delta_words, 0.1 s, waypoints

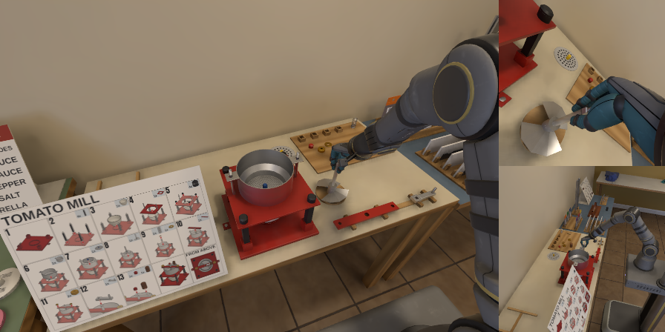R 237 509 520, 0 100 0, -23 0 97, 4, tips 10 31 105, 18 48 106, 3 48 106. Base. Camera 1409, -4 68 73, 100 6 0

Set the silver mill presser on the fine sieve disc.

R left 3 up 61 near 1 tipaway 0 close 4t501512497i500495499m500496499 B500499500
